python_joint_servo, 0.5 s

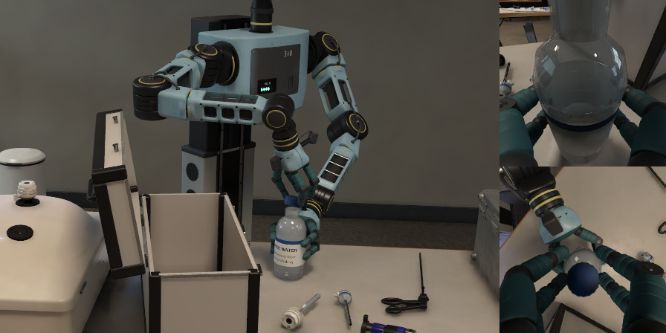R joints 68 70 -72 107 -82 77 -142, 456 -258 209, 3 34 -94, 100 -8 0, 28, tips 19 -22 131, 19 22 131, -19 25 132, -19 -25 132. L joints 42 -8 -87 54 -118 -4 -108, 454 -280 79, 37 -89 -27, -92 -39 0, 62, tips 19 37 131, 19 -41 131, -19 -42 131, -19 39 131. Torso joints 709. Camera 1713 -1666 824, -68 67 -28, 69 72 4
right.servo_j([1.193, 1.224, -1.254, 1.862, -1.433, 1.344, -2.474])
right.gripper.move(0.028)
right.move_thumb(0.019, -0.022, 0.131)
right.move_index(0.019, 0.022, 0.131)
right.move_middle(-0.019, 0.025, 0.132)
right.move_ring(-0.019, -0.025, 0.132)
left.servo_j([0.725, -0.140, -1.516, 0.935, -2.062, -0.062, -1.877])
left.gripper.move(0.062)
left.move_thumb(0.019, 0.037, 0.131)
left.move_index(0.019, -0.041, 0.131)
left.move_middle(-0.019, -0.042, 0.131)
left.move_ring(-0.019, 0.039, 0.131)
torso.move(0.709)

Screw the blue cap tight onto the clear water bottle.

right.servo_j([1.188, 1.211, -1.273, 1.862, -1.463, 1.337, -2.461])
right.move_thumb(0.019, -0.023, 0.131)
right.move_middle(-0.019, -0.015, 0.112)
right.move_ring(-0.019, 0.014, 0.112)
left.servo_j([0.730, -0.138, -1.528, 0.935, -2.059, -0.073, -1.869])
left.gripper.move(0.047)
left.move_thumb(0.019, 0.003, 0.120)
left.move_index(0.019, 0.011, 0.110)
left.move_middle(-0.019, 0.011, 0.111)
left.move_ring(-0.019, -0.013, 0.109)
